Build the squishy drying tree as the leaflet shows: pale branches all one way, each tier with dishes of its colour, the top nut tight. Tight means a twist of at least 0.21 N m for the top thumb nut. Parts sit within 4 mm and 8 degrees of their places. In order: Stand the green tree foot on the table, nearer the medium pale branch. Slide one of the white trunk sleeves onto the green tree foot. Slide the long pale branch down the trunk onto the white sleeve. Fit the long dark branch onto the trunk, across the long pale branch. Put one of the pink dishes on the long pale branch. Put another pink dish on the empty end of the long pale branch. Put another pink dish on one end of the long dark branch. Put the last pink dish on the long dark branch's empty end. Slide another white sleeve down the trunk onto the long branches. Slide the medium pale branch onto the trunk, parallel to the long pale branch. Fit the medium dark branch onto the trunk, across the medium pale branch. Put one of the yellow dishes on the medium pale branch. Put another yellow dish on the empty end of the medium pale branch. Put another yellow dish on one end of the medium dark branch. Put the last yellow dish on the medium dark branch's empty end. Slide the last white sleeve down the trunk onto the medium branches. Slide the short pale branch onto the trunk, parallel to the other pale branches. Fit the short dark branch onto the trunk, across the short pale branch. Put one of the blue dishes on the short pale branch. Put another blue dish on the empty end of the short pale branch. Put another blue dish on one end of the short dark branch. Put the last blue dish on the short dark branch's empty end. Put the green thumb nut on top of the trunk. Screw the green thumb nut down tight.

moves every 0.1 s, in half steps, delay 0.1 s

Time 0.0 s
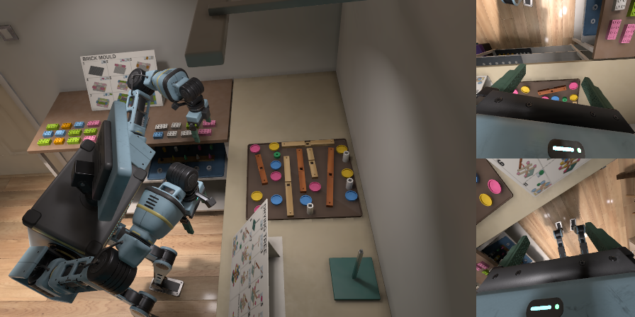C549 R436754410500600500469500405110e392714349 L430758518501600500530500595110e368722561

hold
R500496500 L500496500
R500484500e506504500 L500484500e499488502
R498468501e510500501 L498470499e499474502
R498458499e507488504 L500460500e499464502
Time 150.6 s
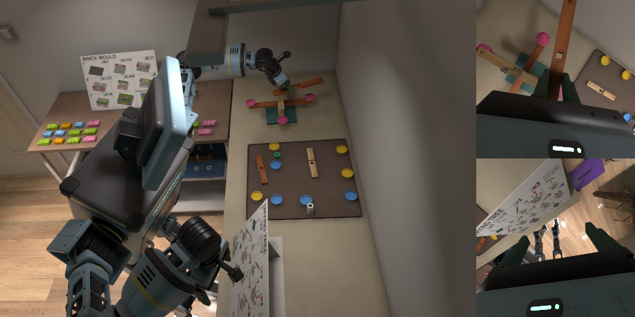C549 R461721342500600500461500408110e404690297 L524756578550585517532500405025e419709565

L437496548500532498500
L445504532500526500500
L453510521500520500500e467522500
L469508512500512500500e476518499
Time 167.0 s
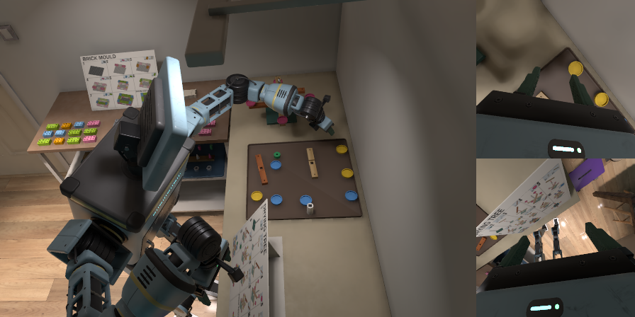C549 R461721342500600500461500408110e404690297 L564789536539588528558500418059e470732546

L556540475500528498500
L543532480501520496500
L527522487501514496500
L513512495500508498500
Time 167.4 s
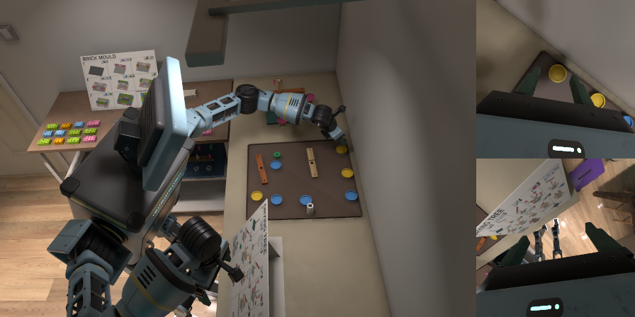C549 R461721342500600500461500408110e404690297 L577798529545587519540500408059e478738538

L506506499
L502502498500502500500
hold
hold
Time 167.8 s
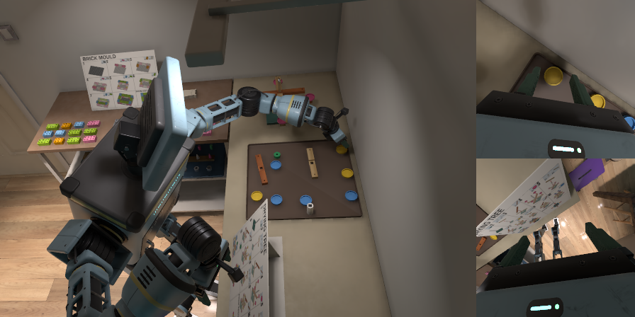C549 R461721342500600500461500408110e404690297 L579800528547587518536500407059e479740536

hold
L498514500
L498530500
L500548498
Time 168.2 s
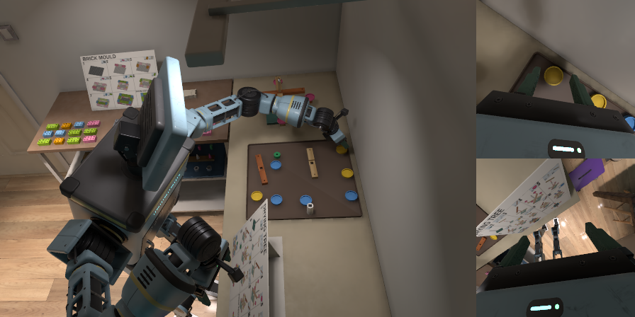C549 R461721342500600500461500408110e404690297 L578802528547587518536500407059e479740536

L500556500
L498550498
L500532500
L500518500
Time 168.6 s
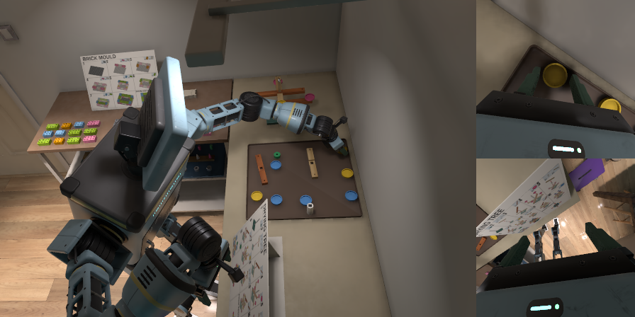C549 R461721342500600500461500408110e404690297 L578812528547587518536500407059e480744534

hold
hold
L500500500500500500480
hold
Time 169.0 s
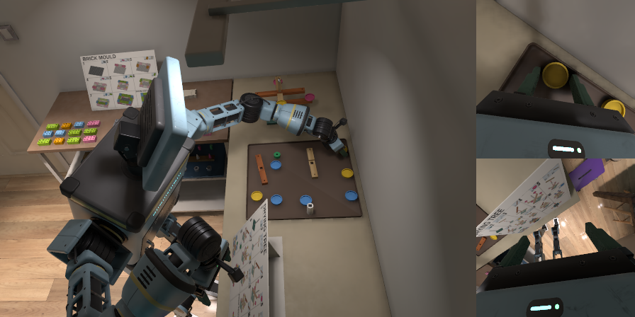C549 R461721342500600500461500408110e404690297 L578814528547587518536500407059e480745533

hold
hold
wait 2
L502486500
L502468502
